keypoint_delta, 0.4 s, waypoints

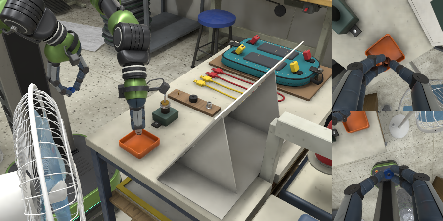R -257 484 766, 0 100 0, -77 0 -64, 11, tips 0 -14 145, 12 13 146, -12 13 146. L -80 575 710, 0 100 0, 11 0 -99, 5, tips 0 11 145, 12 -13 147, -12 -9 146. Base. Camera 647, -1 59 81, 100 1 0

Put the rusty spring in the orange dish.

R500500499492501494509501507t500509497i500493497m500493497 L500512502499500505501500495t500490496i500511496m500507497 B500500500
